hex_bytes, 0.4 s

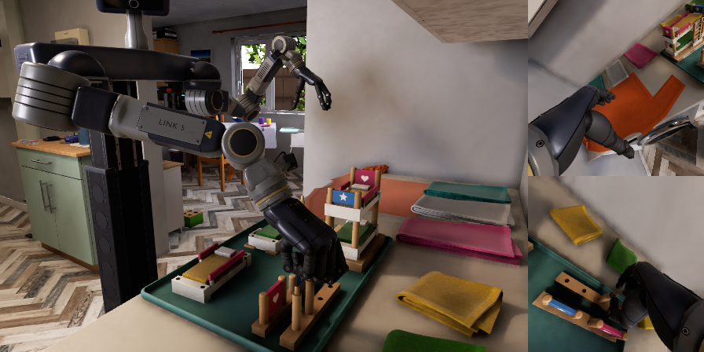R 72 297 487, 0 100 0, 84 0 -54, 9, tips 18 30 106, 18 64 107, 6 44 74, -10 40 66, -21 39 60. L 158 63 1234, 0 100 0, -84 0 54, 96, tips 15 12 123, 21 -106 124, 4 -106 125, -13 -107 122, -28 -104 102. Base. Camera 374, 0 25 97, 100 1 0

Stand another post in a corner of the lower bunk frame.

802804809800800800F8680083B8038007D0800800800800800800800800800800800800800800800800000800800800800800800800800800800800800800800800800800800
